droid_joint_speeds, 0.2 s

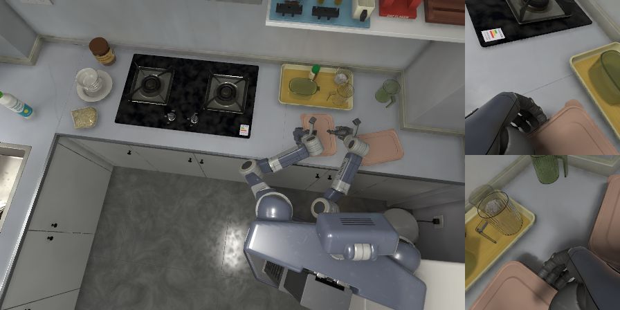R joints -55 51 59 80 -28 -72 63, 611 27 111, 25 72 -65, 62 -63 -46, 52, tips 15 15 124, 21 82 125, 4 81 125, -13 81 121, -27 82 110. L joints 33 47 -69 99 14 -98 152, 565 148 112, 63 -38 -67, -2 -88 48, 56, tips 15 -11 124, 21 -82 125, 4 -83 125, -12 -81 122, -28 -83 110. Torso joints 617. Base. Camera -53 281 1422, 27 13 -95, 35 -94 -3

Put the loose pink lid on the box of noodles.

[-0.01, 0.09, -0.04, 0.04, -0.04, -0.05, 0.02, 0.47, 0.000, -0.024, 0.000, 0.000, -0.004, 0.000, 0.002, -0.008, 0.005, 0.000, 0.008, 0.000, 0.003, 0.012, 0.001, -0.07, 0.17, 0.00, 0.03, 0.04, -0.07, 0.08, 0.55, 0.000, -0.046, -0.005, 0.000, 0.031, 0.000, -0.001, 0.017, 0.003, 0.000, -0.016, 0.000, 0.000, -0.010, 0.000, -0.007, 0.000, 0.000, 0.00]
